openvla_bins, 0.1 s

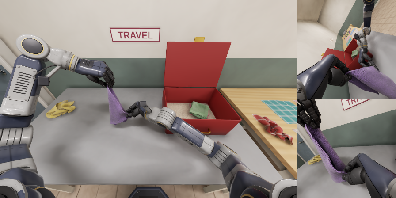R -113 82 543, -80 45 39, -6 -71 70, 0, tips 14 37 126, 20 53 126, 1 51 127, -13 47 121, -28 49 109. L -177 -64 450, 26 45 85, -97 16 21, 0, tips 18 -38 125, 21 -51 126, 8 -51 127, -12 -47 121, -28 -49 109. Base. Head 0 42. Camera 1406, 0 -74 -67

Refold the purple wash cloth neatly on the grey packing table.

131 126 129 129 131 123 0 128 128 128 128 128 128 128 128 128 128 128 128 128 128 128 127 127 129 125 120 120 0 128 128 128 128 128 128 128 128 128 128 128 128 128 128 128 128 128 128 128 128
